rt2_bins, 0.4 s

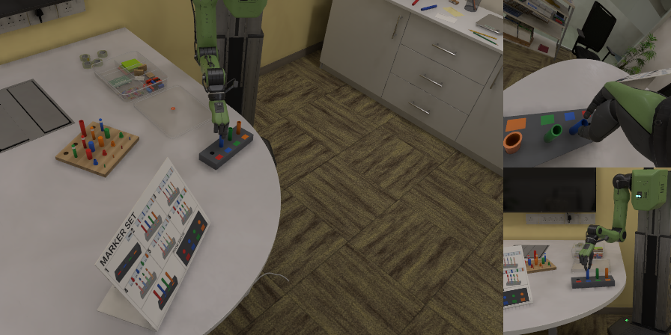R 511 -139 102, 0 0 -100, 100 5 0, 9, tips 15 29 124, 16 61 125, 7 45 62, -10 43 56. Base. Camera 1829 -356 1247, -69 18 -70, 18 98 8

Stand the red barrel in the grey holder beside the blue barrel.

0 135 82 161 128 127 88 205 128 125 128 127 133 128 128 127 135 128 126 134 128 128 128
